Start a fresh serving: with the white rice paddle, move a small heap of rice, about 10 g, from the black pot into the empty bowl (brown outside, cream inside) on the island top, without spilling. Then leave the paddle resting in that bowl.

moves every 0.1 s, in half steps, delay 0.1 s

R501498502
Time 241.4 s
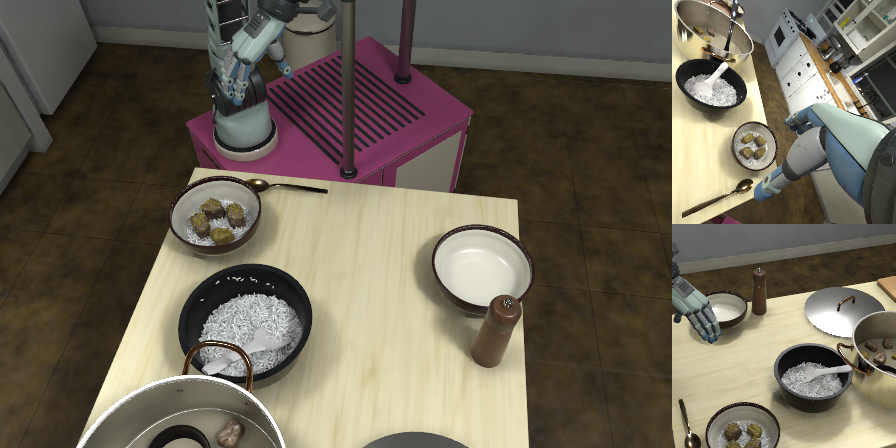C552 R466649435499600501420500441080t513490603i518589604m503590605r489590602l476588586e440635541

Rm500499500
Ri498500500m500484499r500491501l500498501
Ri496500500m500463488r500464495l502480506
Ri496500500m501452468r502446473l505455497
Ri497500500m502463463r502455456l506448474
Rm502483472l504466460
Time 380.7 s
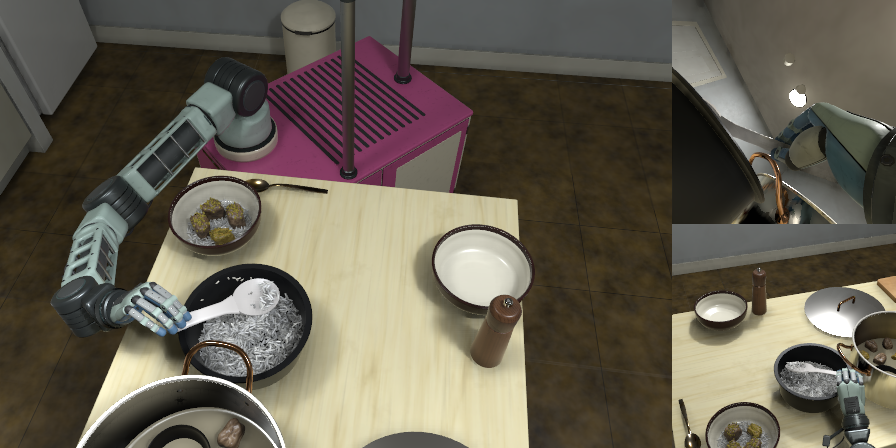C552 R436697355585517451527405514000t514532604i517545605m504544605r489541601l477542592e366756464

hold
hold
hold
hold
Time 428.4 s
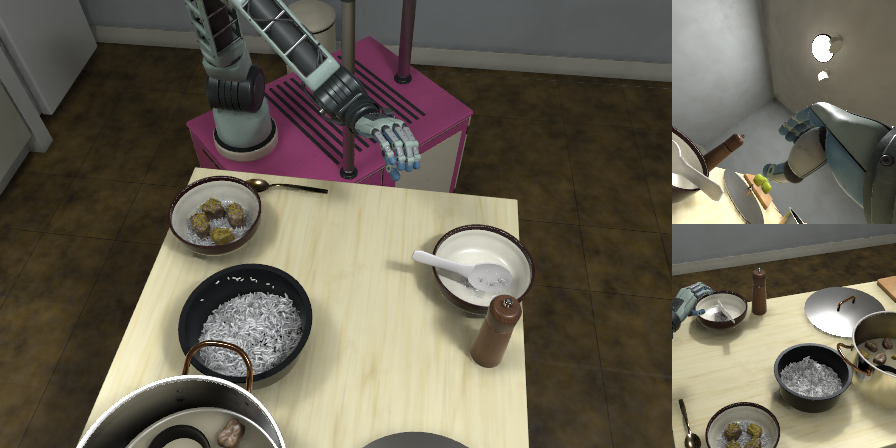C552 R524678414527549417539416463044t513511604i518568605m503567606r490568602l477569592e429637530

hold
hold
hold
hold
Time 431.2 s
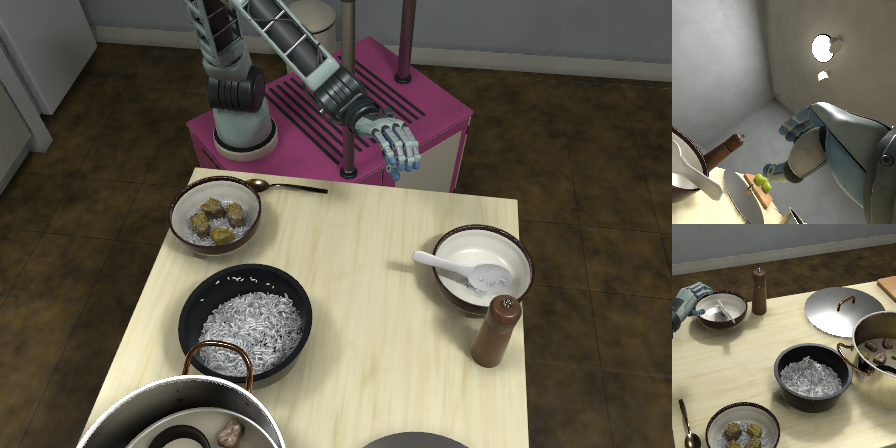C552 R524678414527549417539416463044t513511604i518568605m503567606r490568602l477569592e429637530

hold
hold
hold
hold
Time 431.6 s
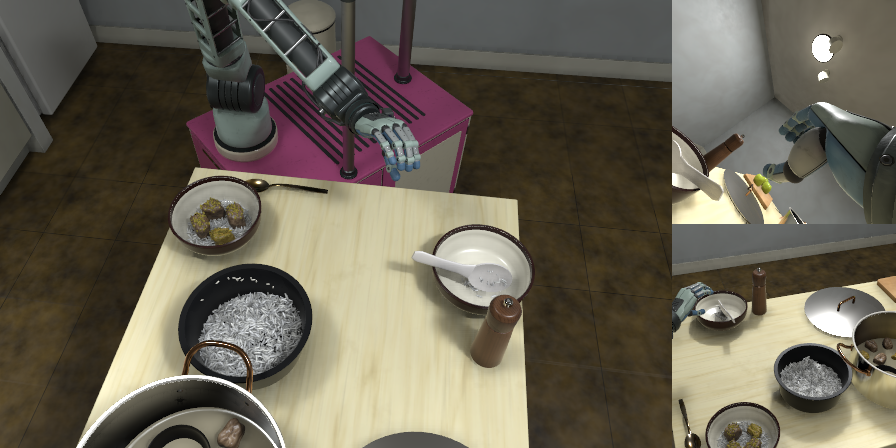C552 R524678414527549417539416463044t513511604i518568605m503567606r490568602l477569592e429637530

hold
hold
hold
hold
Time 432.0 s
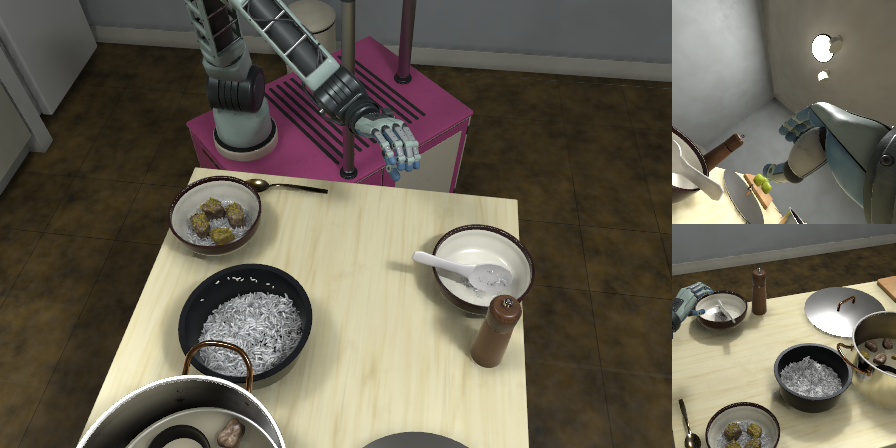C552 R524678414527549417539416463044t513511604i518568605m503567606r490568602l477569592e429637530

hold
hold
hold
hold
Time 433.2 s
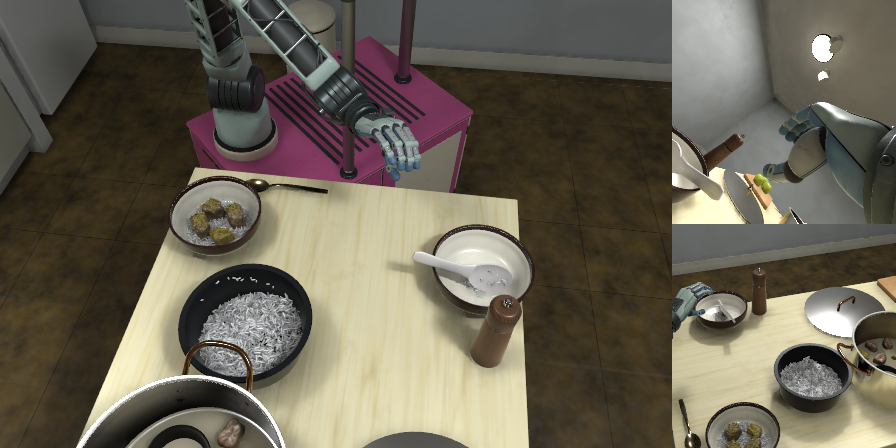C552 R524678414527549417539416463044t513511604i518568605m503567606r490568602l477569592e429637530

hold
hold
hold
hold
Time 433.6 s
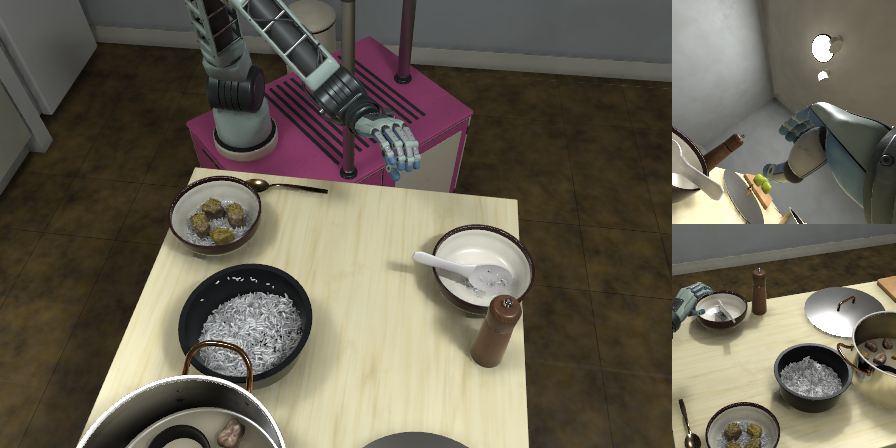C552 R524678414527549417539416463044t513511604i518568605m503567606r490568602l477569592e429637530

hold
hold
hold
hold
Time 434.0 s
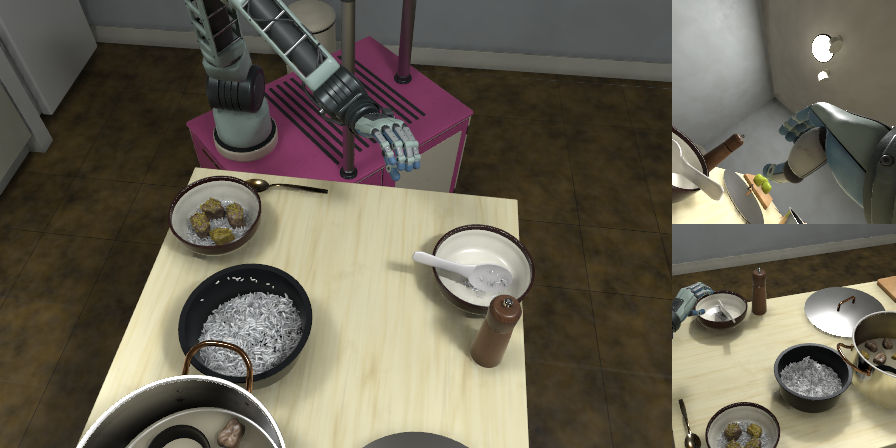C552 R524678414527549417539416463044t513511604i518568605m503567606r490568602l477569592e429637530

hold
hold
hold
hold
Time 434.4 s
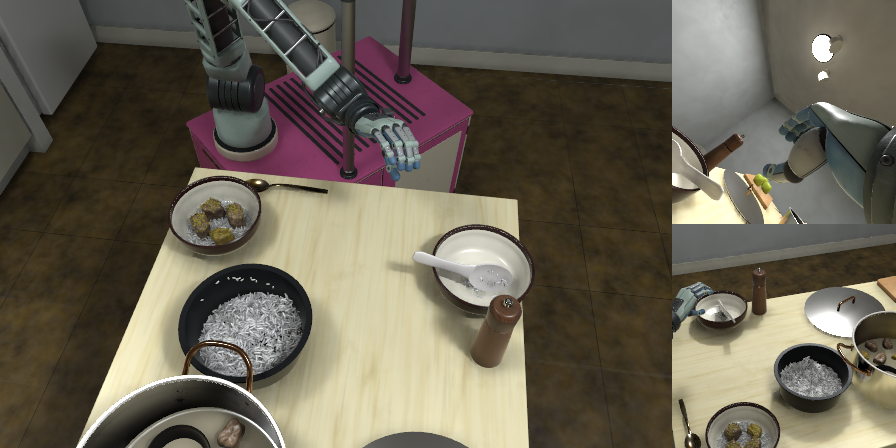C552 R524678414527549417539416463044t513511604i518568605m503567606r490568602l477569592e429637530

hold
hold
hold
hold
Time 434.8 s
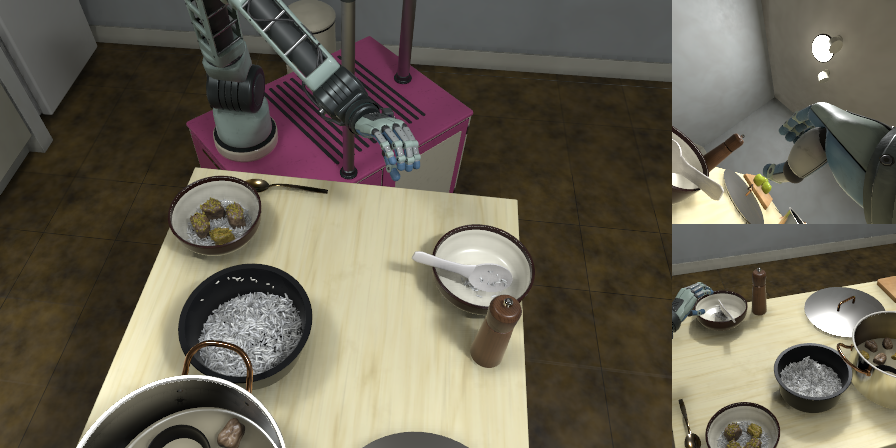C552 R524678414527549417539416463044t513511604i518568605m503567606r490568602l477569592e429637530

hold
hold
hold
hold
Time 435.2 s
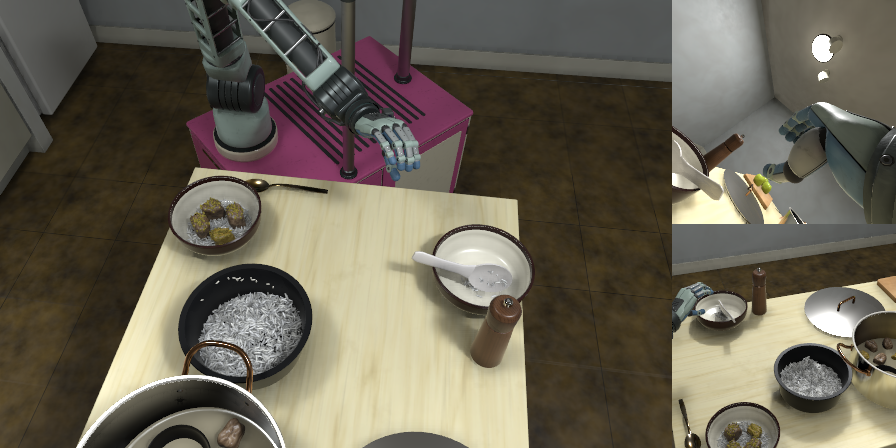C552 R524678414527549417539416463044t513511604i518568605m503567606r490568602l477569592e429637530

hold
hold
hold
hold
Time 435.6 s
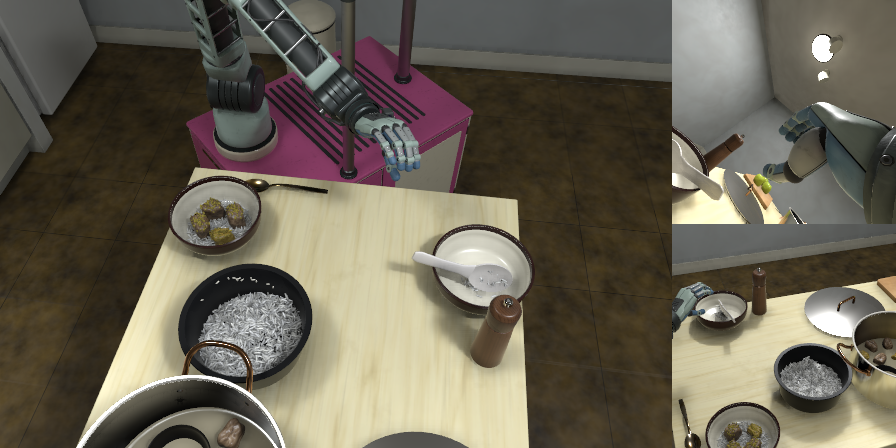C552 R524678414527549417539416463044t513511604i518568605m503567606r490568602l477569592e429637530

hold
hold
hold
hold
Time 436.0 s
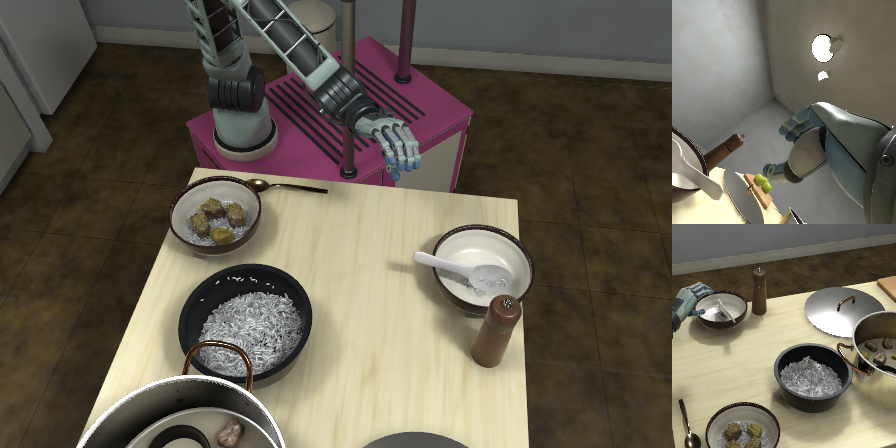C552 R524678414527549417539416463044t513511604i518568605m503567606r490568602l477569592e429637530

hold
hold
hold
hold
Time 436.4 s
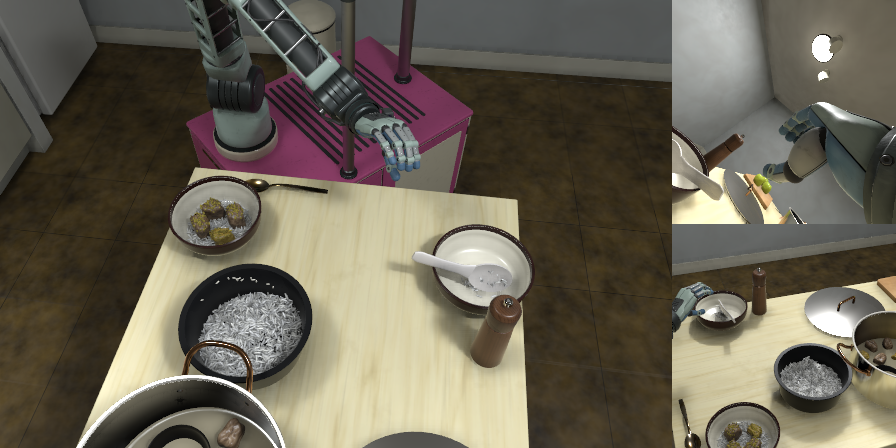C552 R524678414527549417539416463044t513511604i518568605m503567606r490568602l477569592e429637530

hold
hold
hold
hold
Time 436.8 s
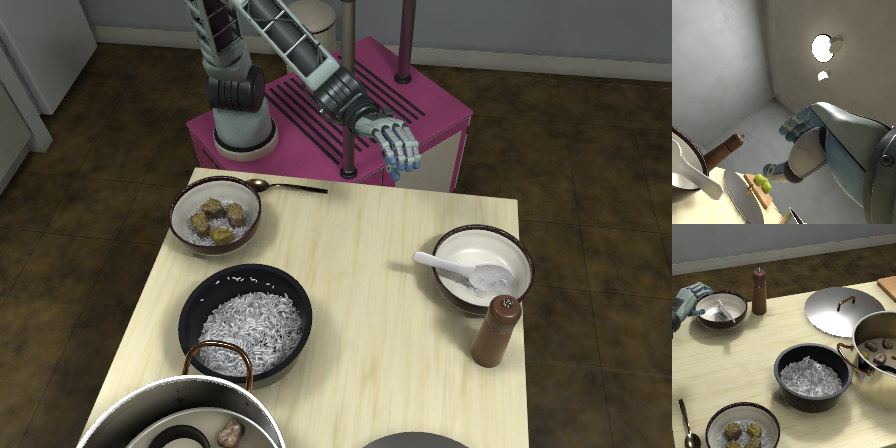C552 R524678414527549417539416463044t513511604i518568605m503567606r490568602l477569592e429637530

hold
hold
hold
hold
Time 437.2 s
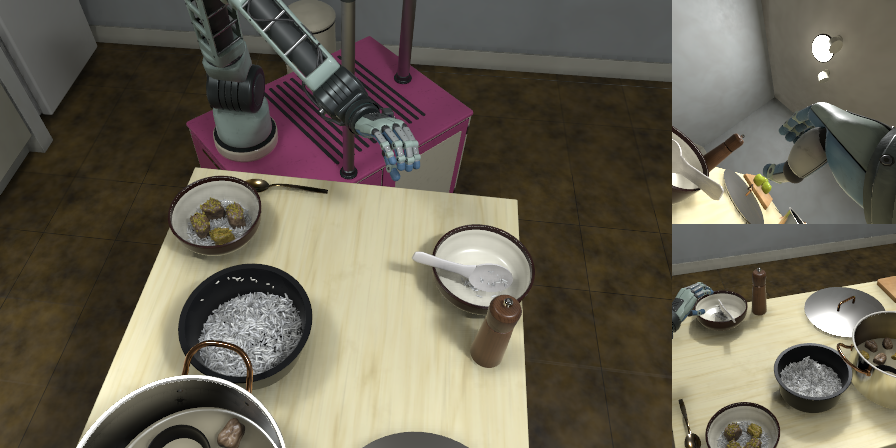C552 R524678414527549417539416463044t513511604i518568605m503567606r490568602l477569592e429637530

hold
hold
hold
hold
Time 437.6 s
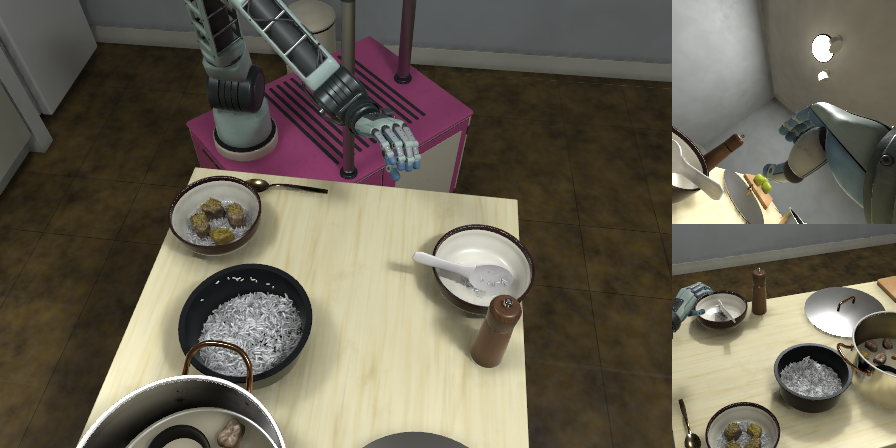C552 R524678414527549417539416463044t513511604i518568605m503567606r490568602l477569592e429637530

hold
hold
hold
hold
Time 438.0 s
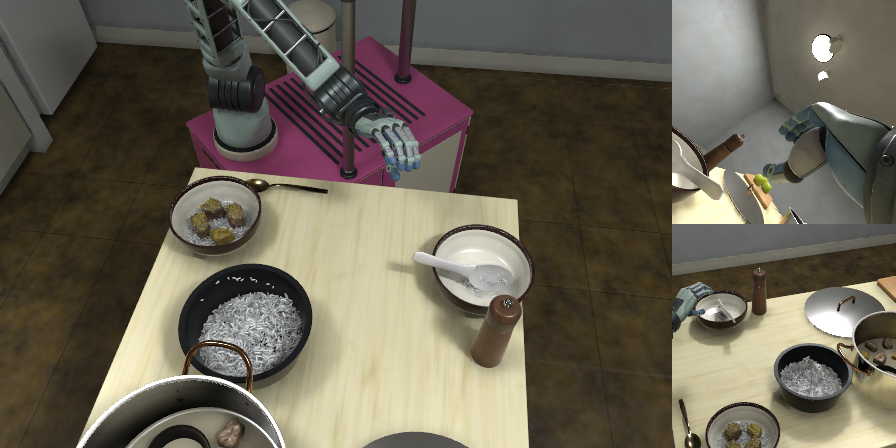C552 R524678414527549417539416463044t513511604i518568605m503567606r490568602l477569592e429637530

hold
hold
hold
hold
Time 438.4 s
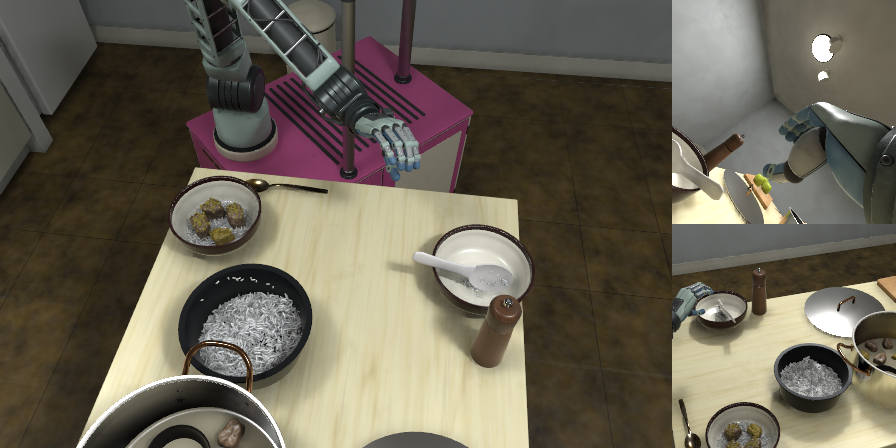C552 R524678414527549417539416463044t513511604i518568605m503567606r490568602l477569592e429637530

hold
hold
hold
hold
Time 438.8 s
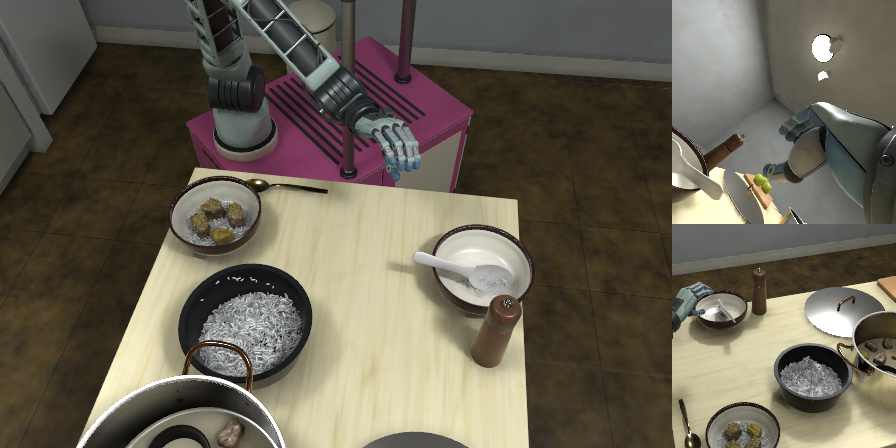C552 R524678414527549417539416463044t513511604i518568605m503567606r490568602l477569592e429637530

hold
hold
hold
hold
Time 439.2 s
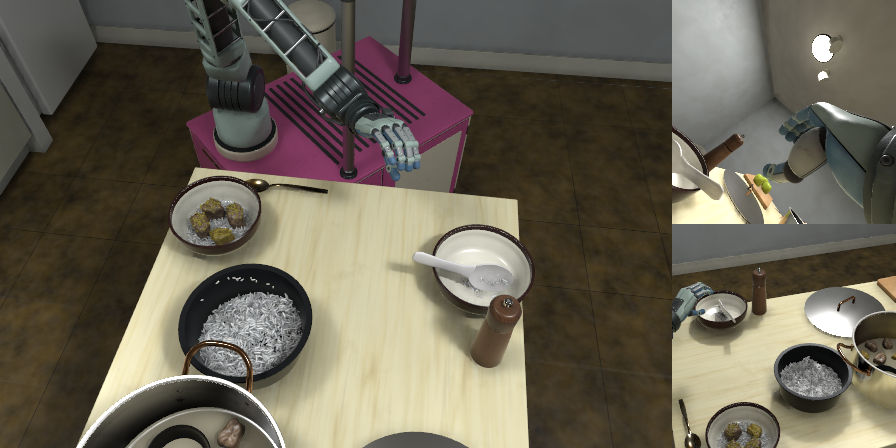C552 R524678414527549417539416463044t513511604i518568605m503567606r490568602l477569592e429637530

hold
hold
hold
hold
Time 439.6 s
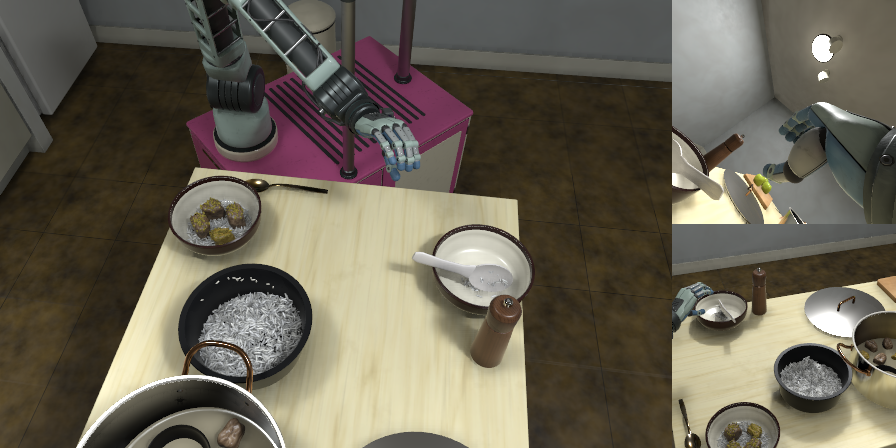C552 R524678414527549417539416463044t513511604i518568605m503567606r490568602l477569592e429637530

hold
hold
hold
hold
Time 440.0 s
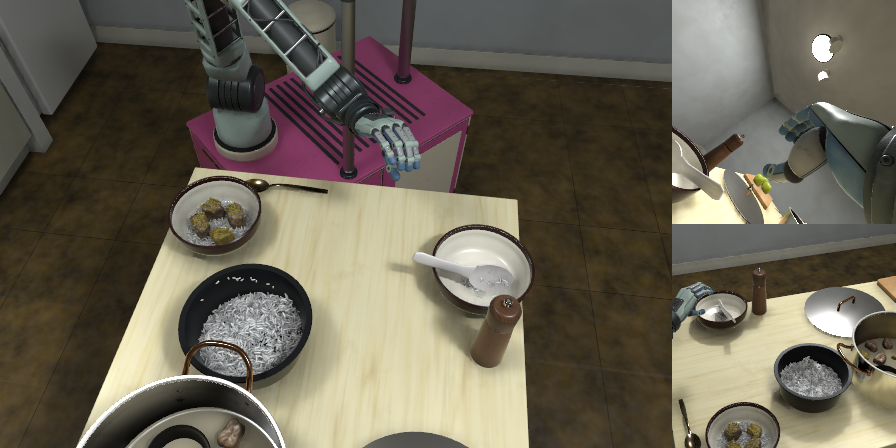C552 R524678414527549417539416463044t513511604i518568605m503567606r490568602l477569592e429637530

hold
hold
hold
hold
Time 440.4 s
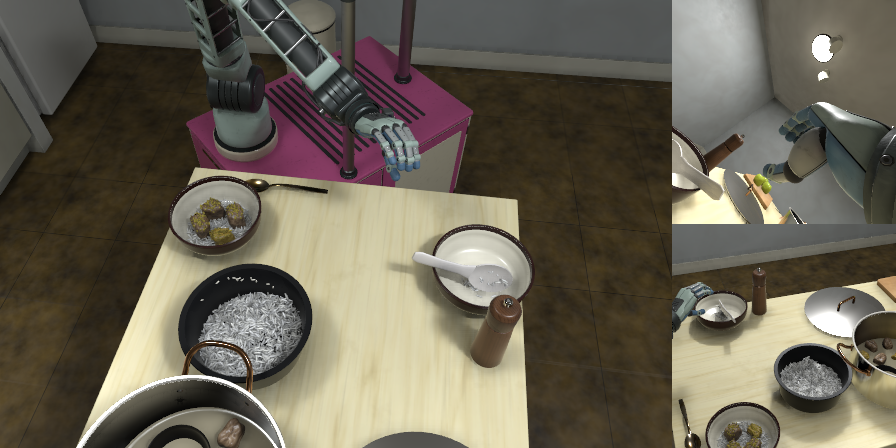C552 R524678414527549417539416463044t513511604i518568605m503567606r490568602l477569592e429637530

hold
hold
hold
hold
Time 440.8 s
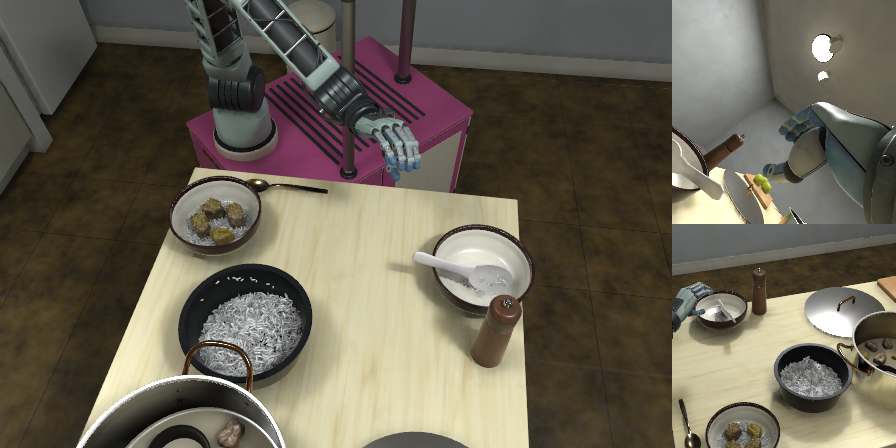C552 R524678414527549417539416463044t513511604i518568605m503567606r490568602l477569592e429637530

done
